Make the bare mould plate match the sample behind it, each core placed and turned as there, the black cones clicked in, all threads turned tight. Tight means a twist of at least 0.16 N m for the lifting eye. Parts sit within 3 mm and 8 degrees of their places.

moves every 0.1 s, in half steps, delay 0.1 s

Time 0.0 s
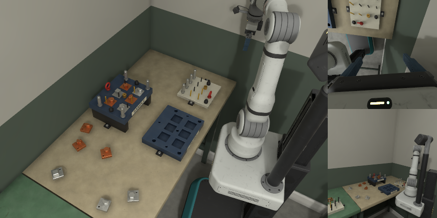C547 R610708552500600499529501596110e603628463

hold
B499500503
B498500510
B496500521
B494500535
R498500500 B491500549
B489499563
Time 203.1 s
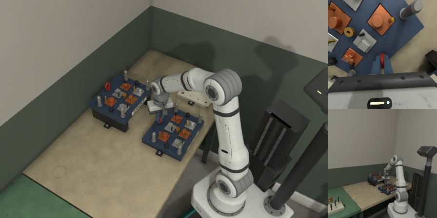C547 R508774480501600500404501473007e555659423

R500500500500614500500
R500500500500618500500
R500500500500618500500
R500500500500618500500
R500500500500618500500
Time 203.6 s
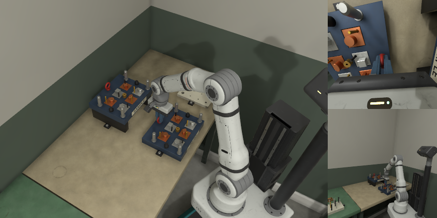C547 R508774480501600500423501563007e555660423

R500500500500618500500
R500500500500618500500
R500500500500618500500
R500500500500618500500
R500500500500618500500
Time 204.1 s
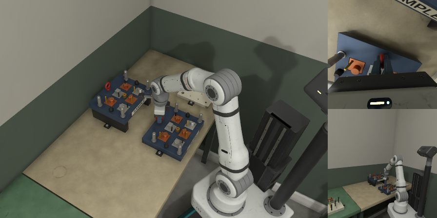C547 R508774480501600499514500599007e555660423

R500500500500618500500
R500500500500618500500
R500500500500618500500
R500500500500618500500
R500500500500616500500
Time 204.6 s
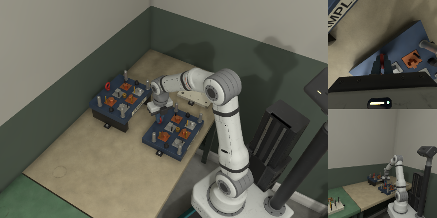C547 R508774480501600499592499540007e555660423

R500500500500616500500
R500500500500618500500
R500500500500618500500
R500500500500618500500
R500500500500618500500
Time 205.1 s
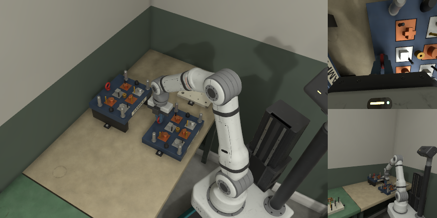C547 R508774480501600499582499443007e555660423

R500500500500618500500
R500500500500618500500
R500500500500618500500
R500500500500614500500
R500500500500594500500
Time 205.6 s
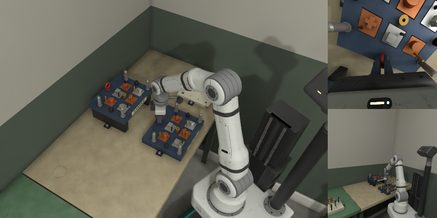C547 R508774480500600499493499400007e555660423

R500500500500570500500
R500500500500540500500
hold
hold
hold
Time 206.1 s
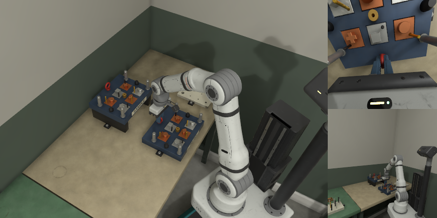C547 R508774480500600500444500417007e555660423

R500500500500500500540
hold
hold
hold
hold
hold
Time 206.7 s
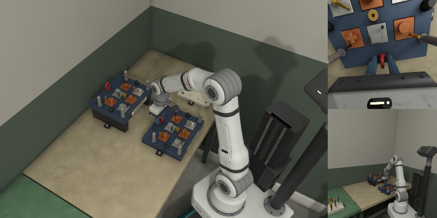C547 R508774480500600500444500417032e555660423

hold
hold
R500500500500488500500
R500500500500466500500
R500500500500436500500
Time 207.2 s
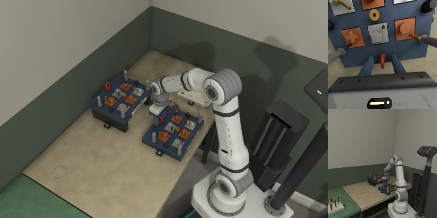C547 R508774480500600500449500414047e555660423

R500500498500408500500
R500498498500390500500
R500498500500384500500
R500500500500382500500
R500500500500382500500
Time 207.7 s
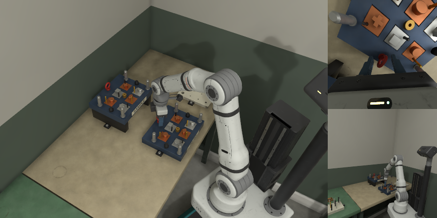C547 R508774480500600499531499405047e555659423

R500500500500382500500
R500500500500384500500
R500500500500384500500
R500500500500382500500
R500500500500382500500
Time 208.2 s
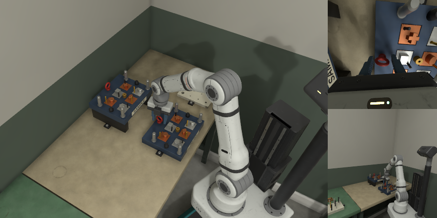C547 R508774480500600499597499476047e555660423

R500500500500382500500
R500500500500382500500
R500498500500382500500
R500500500500384500500
R500500500500384500500
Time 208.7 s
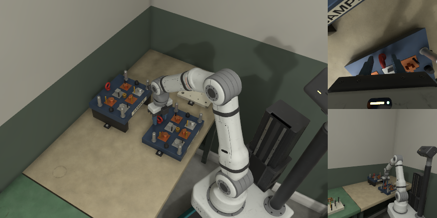C547 R508774480501600499570500571047e555660423

R500500500502382500500
R500498500502382500500
R500500500500382500500
R500500500500382498500
R500500500500382498500
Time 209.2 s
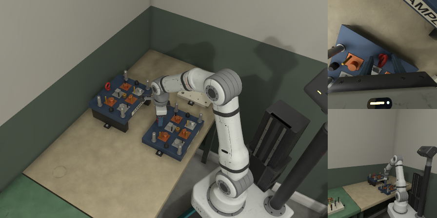C547 R508774480501600499476501597047e555659423

R500498500500384500500
R500500500500384500500
R500500500500382500500
R500500500500382500500
R500500500500382500500
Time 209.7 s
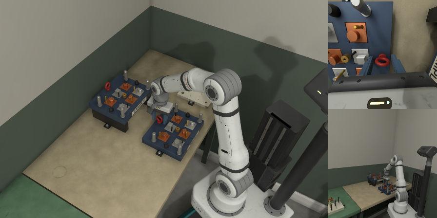C547 R508774480501600500405501530047e555660423

R500500500500396500500
R500500500500416500500
R500498500500446500500
R500500500500474500500
hold
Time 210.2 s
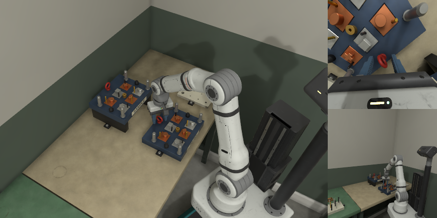C547 R508774480501600500408501460047e555660423

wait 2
R500500500500500500460
R500500500500500500460
R500500500500500500460
R500500500500502500461
hold
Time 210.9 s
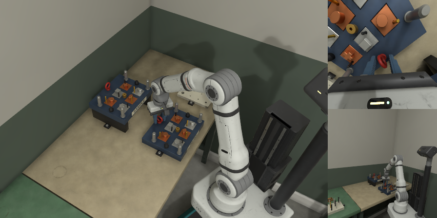C547 R508774480501600500409501459030e555660423

hold
hold
hold
R500498500500512500500
R500500500500532500500
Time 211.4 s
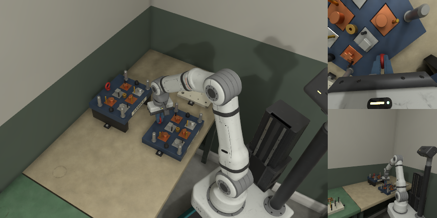C547 R508774480501600500409501460008e555660423

R500500500500562500500
R500500500500592500500
R502500500500610500500
R502500500500616500500
R502500500500618500500
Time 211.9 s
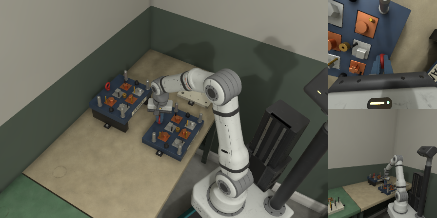C547 R508774480501600500402501518007e555660423

R502500500500618500500
R502500500500618500500
R502500500500618500500
R502500500500618500500
R502500500500618500500
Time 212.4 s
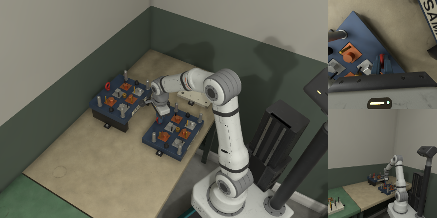C547 R508774480501600500464501593007e555660423

R502500500500618500500
R502500500500618500500
R502500500500618500500
R502500498500618500500
R502500498500618500500
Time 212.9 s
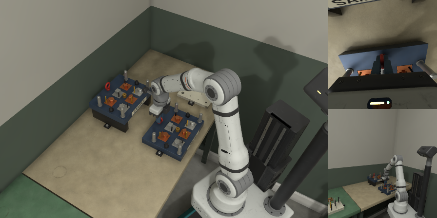C547 R508774480501600499561500579007e555660423

R502500498500618500500
R502500498500618500500
R502500498500618500500
R502500498500618500500
R502500498500616500500
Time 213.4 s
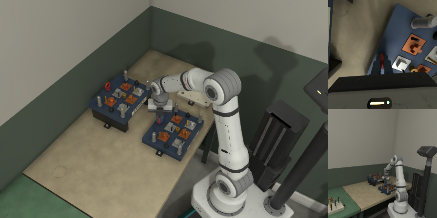C547 R508775480501600499599499489007e555660423

R500500498500616500500
R500500498500618500500
R500500498500618500500
R500500500500618500500
R500500500500618500500
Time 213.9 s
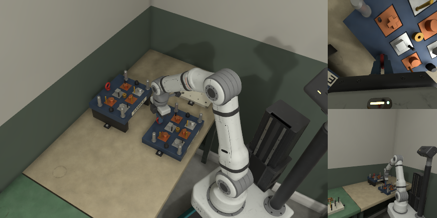C547 R508775480500600499543499410007e555660423

R500500500500618500500
R500500500500606500500
R500500500500584500500
R500500500500554500500
R500500500500526500500
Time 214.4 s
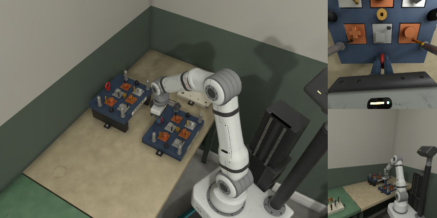C547 R508775480500600500454500411007e555660423

hold
hold
R500500500500500500540
hold
hold
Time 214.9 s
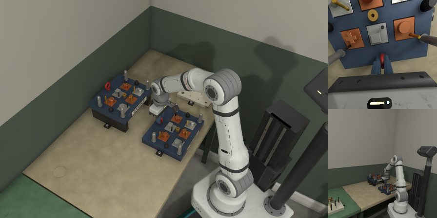C547 R508775480500600500444500417010e555660423

hold
hold
hold
hold
hold
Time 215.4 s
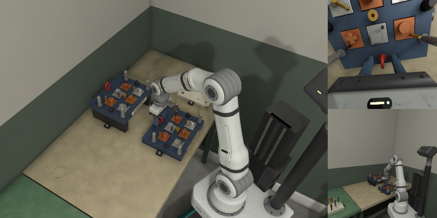C547 R508775480500600500444500417047e555660423

R500498500500496500500
R500498500500478500500
R500500500500454500500
R500500500500424500500
R500500500500402500500
R500500500500390500500
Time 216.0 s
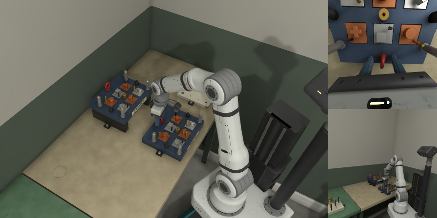C547 R508775480501600500471500404047e555660423

R500500500500388500500
R500500500500388500500
R500498500500388500500
R500500500500386500500
R500500500500386500500
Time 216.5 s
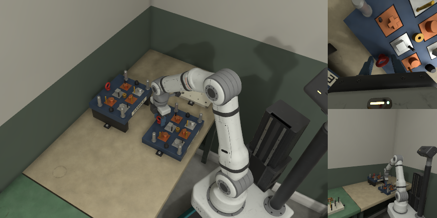C547 R508775480501600499562499421047e555660423

R500500500500388500500
R500498500500388500500
R500500500500388500500
R500500500500386500500
R500500500500386500500
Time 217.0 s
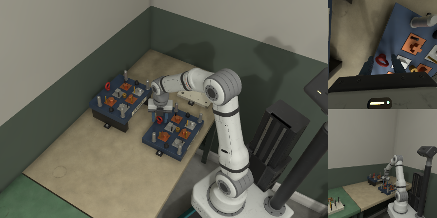C547 R508775480500600499600500508047e555660423

R500500500500390500500
R500500500500410498500
R500500500500434498500
R500500500500464500500
R500500500500486500500
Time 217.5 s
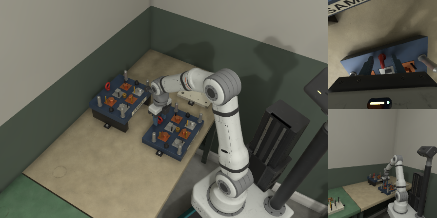C547 R508775480501600500561500579047e555660423

hold
R500498500500500500500
hold
hold
R500500498500500500460
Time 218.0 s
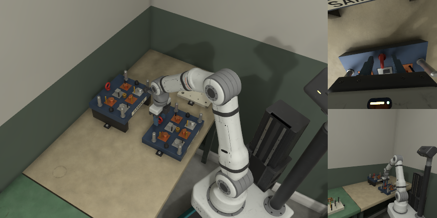C547 R508774480501600499556500583047e555660423

R500500498500500500460
R500500500500500500460
R500500500500500500464
hold
R500500500
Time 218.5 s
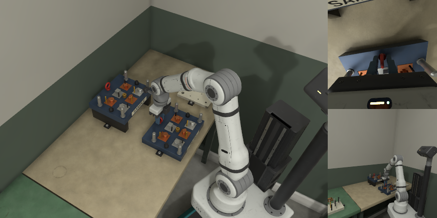C547 R508775480501600499556500583018e555660423

hold
hold
R500500502500512500500
R500500500500532500500
R500500500502560500500
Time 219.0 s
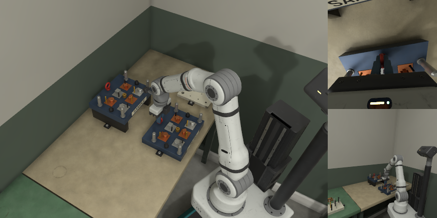C547 R508775479501600499558500582007e555660423

R500500500500586500500
R500500500500604500500
R500500500502610500500
R500500502500610500500
R500500502500610500500
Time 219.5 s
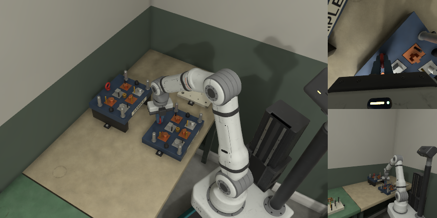C547 R508775479501600499598499522007e555660423

R502500502502598500500
R502500500502578500500
R502500500500552500500
R502500500500526500500
hold
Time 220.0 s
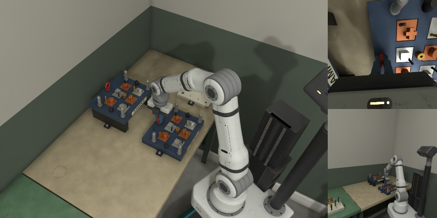C547 R508775479501600499587499451008e555660423

hold
R502500500500504500513
hold
hold
hold
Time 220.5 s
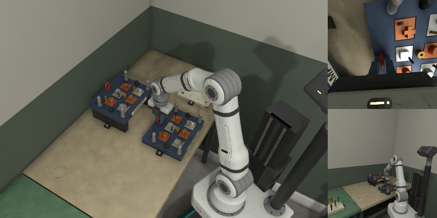C547 R508775479500600499585499448020e555660423

R500496500
R500484500
R500468500
R500452500
R502440498500500500540
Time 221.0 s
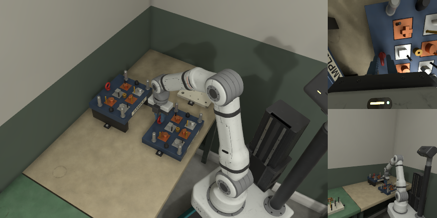C547 R508771480500600499585499447021e556659422

R506432491500500500540
R512426482500500500540
R524426466500500498540
R535428450500500498540
R542434439500500500540
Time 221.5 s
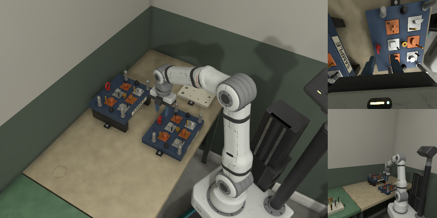C547 R511753475501600500585499447045e564655413

R539442441500500500540
R530458455498500500540
R518474473498500500540
R508490490498500500534
hold
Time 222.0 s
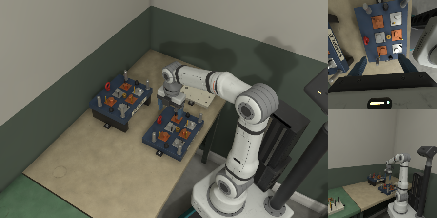C547 R519742464500600500585499447090e576652398

R500500500
hold
hold
hold
hold
